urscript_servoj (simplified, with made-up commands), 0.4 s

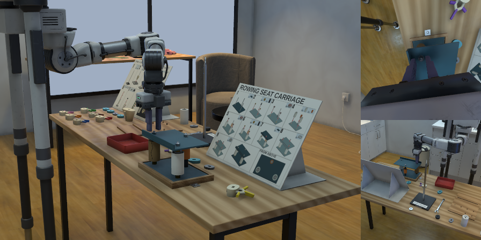R joints -5 96 92 126 86 85 145, 448 -329 149, 0 1 -100, 100 7 0, 25. Torso joints 604. Base. Camera -299 -1731 539, 51 83 -23, 85 -52 0
servoj([-0.0853, 1.6791, 1.6044, 2.1941, 1.4967, 1.4894, 2.5346])
rq_move(198)
set_torso([0.604])
set_base([0.000, 0.000, 0.0000])

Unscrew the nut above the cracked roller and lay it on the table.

servoj([-0.0827, 1.6682, 1.6282, 2.1948, 1.5207, 1.4751, 2.5221])
rq_move(235)
set_base([0.000, 0.000, -0.0001])
